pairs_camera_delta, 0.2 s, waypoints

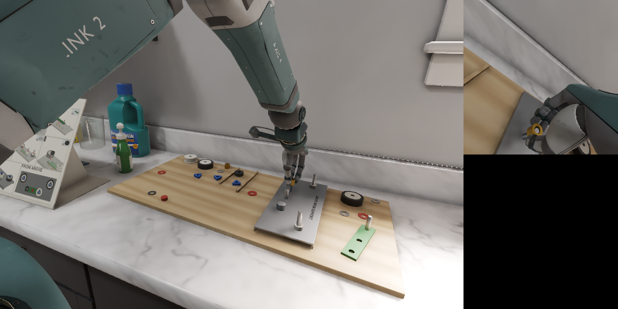R 171 70 703, -3 94 34, 61 -25 75, 13, tips 15 31 124, 24 59 125, 7 59 125. Base. Camera 362, 3 -94 -34

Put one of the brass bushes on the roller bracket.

position x=-1 y=+17 z=+6 rotation rx=+0.0 ry=+0.1 rz=-0.1 grip=-13 thumb thumb_x=+0 thumb_y=+6 thumb_z=-2 index index_x=-1 index_y=-3 index_z=-1 middle middle_x=+0 middle_y=-3 middle_z=-2 | base forward=+0 left=+0 turn_left=+0.0
